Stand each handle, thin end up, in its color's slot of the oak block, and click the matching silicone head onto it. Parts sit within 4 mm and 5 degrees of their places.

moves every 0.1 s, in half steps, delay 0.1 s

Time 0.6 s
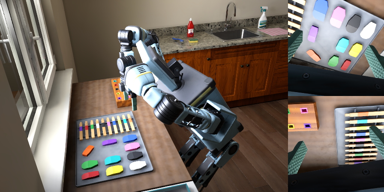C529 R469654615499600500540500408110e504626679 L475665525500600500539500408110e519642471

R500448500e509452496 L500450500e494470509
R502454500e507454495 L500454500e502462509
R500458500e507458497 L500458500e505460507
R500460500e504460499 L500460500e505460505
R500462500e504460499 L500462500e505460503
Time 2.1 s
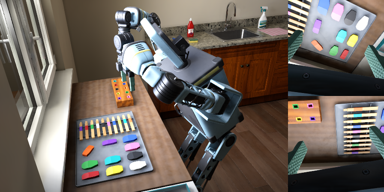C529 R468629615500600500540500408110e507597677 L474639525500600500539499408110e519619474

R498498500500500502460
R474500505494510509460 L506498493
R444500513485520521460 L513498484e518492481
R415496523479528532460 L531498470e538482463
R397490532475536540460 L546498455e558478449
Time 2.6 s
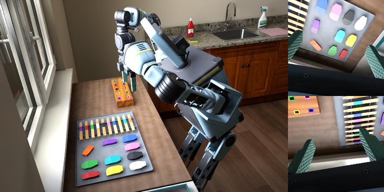C529 R460628617489599493531497405072e508598680 L476639522500600499539499408110e521619472

R387484540472538545466 L557500441e566486440
R388478546472538547500 L561500435e562500439
R388470558473536550500 L563498434
R392466565475534550500 L563498434
R395464570475534552500 L565498434
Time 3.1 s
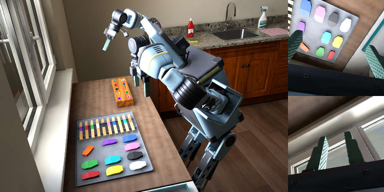C529 R430623629445581480502478402030e509608690 L493639506500600500539500408110e537617456

R401462573477530552500 L565498434e568516451
R408460579478528557500 L560500437e576506459
R414460580481524559500 L555500444e576502467
R422464571487518563500 L542500458e560502478
R430468561491512563500 L526498473e539500488
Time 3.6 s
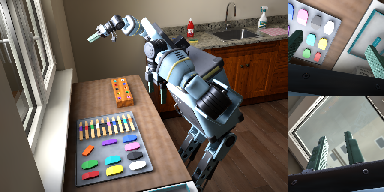C529 R405613650409540486495456410030e508623700 L509639490500600500539500408110e556620444

R441478539496504558500 L511500486
R451484518501498553500e464598515
R460490498506492550500e480560506 L500500500
R465498474510484549500
R469510453515476546500
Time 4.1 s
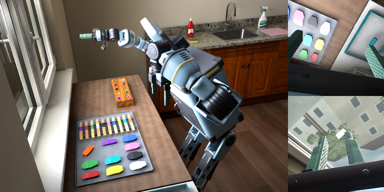C529 R391608656402490484519459411030e500647706 L512639487500600500539500408110e562621442

R474522429520468541500
R478532412525462536500
R485542395529458529500
R491552386532456523500
R498560385531456517500
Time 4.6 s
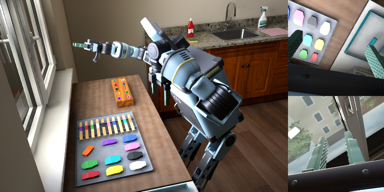C529 R385616633421467448558490419030e490659702 L512639487500600500539500408110e562621442

R503564386532456513500e446524464
R511572390535456507500e449518463
R514584393538456502500e451512461
R519588398539456498500e450506457
R522594403542458496500e452502455
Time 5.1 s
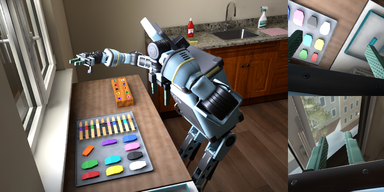C529 R387635602453485413585518451030e476665692 L512639487500600500539500408110e562620442

R525600411544460493500
R527608420549462492500
R527612430553464491500
R526614442556468487500
R526614456556472487500
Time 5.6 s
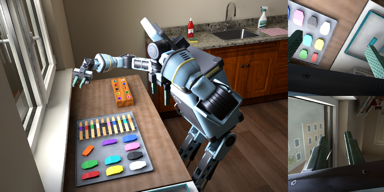C529 R394664580487529405597524494030e463665679 L512639487500600500539500408110e561621442

R523612470558476488500
R516608483562482488500
R511602494564486489500
R507596506563490491500
R502588511559494494500e477478436
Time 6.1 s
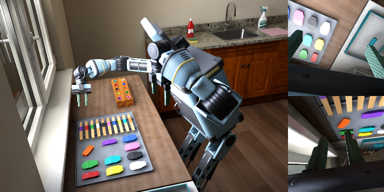C529 R399694574509576435597507522030e453661661 L512639487500600500539500408110e561621442

R502574500537498498500
R502554488515500499500
R502530490
R501508496
hold
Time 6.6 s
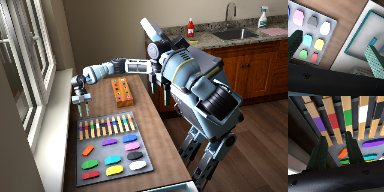C529 R399709573511588454597500524030e450660651 L512639487500600500539500408110e561621442

hold
R503514484500500500493
R506530471500502502500
R505538466
R505536468
R504536470
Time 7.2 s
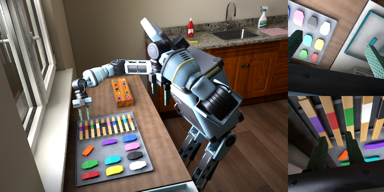C529 R400714568510588454597501523030e449662648 L512639487500600500539500408110e561621442

R506538473498500502500
R505536478
R504534482
R501526486
R502522488
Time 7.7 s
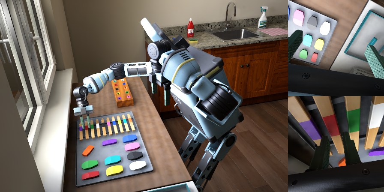C529 R401723561510588453597502523023e448667643 L512639487500600500539500408110e561621442

R502514492
R501510496
R500506498
hold
hold
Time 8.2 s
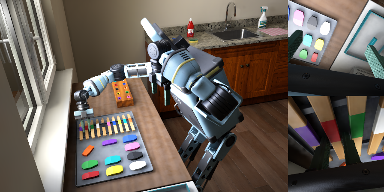C529 R402727559509588453597502523023e448669642 L512639487500600500539500408110e561621442

R500500500500500500477
hold
hold
hold
R500494500
R500470500
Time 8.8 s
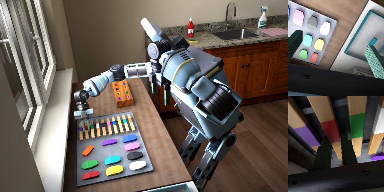C529 R402727559509588453597502523017e448669642 L512639487500600500539500408110e561621442

R500446508500498502500
R509444543488486516500
R518454581479474532500 L500500500
R521462606477468542500
R524464611480468547500
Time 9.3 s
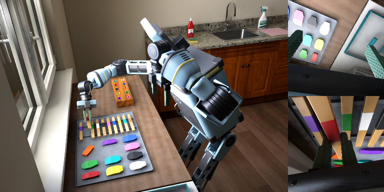C529 R404715571501584446592521534017e451665656 L512639487500600500539500408110e561621442

R526466612485468550500
R524466611491470553500
R523464613499474555500
R523462613505476556500
R523462613511478555500
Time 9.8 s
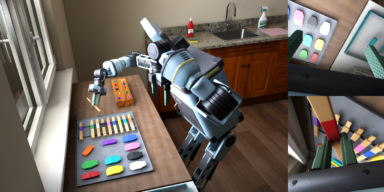C529 R410705602478574436558563552017e474664690 L512639487500600500539500408110e561621442

R523464613517480557500
R523464613523484556500
R525462616528486553500
R527466616532488550500e615492536
R527468616535490548500e615500526
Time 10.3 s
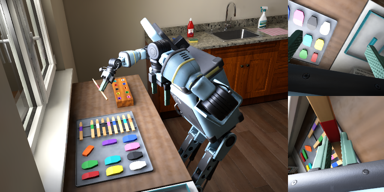C529 R416695634450567445512568572017e504659708 L512639487500600500539500408110e561621442

R527470616537492547500e617500518
R530472619540492543500e613496507
R532474619539494539500e610502501
R534478622540496535500e604510493
R534480620540498533500e593514487
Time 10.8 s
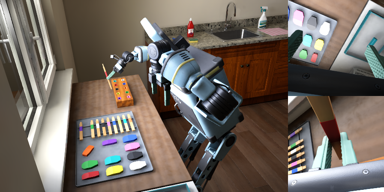C529 R425687667426557464484537591017e535659712 L512639487500600500539500408110e561621442

R536488620539498529500e583522483
R535488614536498524500e574528481
R530498602531500519500e553530482
R508518559518500512500e520522492
R488534518507500504500e496514501
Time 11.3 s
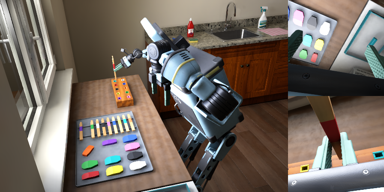C529 R433685697414547480479502598017e557665708 L512639487500600500539500408110e561621442

R486530499e487506503
Re498498502
hold
hold
R501520506
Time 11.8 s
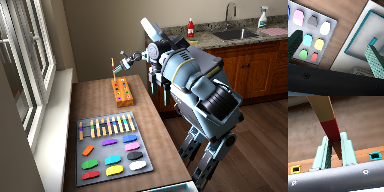C529 R431690697414547481478500598017e556666709 L512639487500600500539500408110e561621442

R500540510
R500536508500500502500
R502524502
R502522500
R500522500
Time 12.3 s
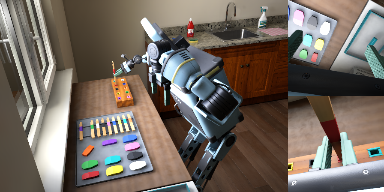C529 R431697698414547481478500598017e556669708 L512639487500600500539500408110e561621442

R500514500
hold
hold
hold
R500516498e498510500
R500530498e496514499
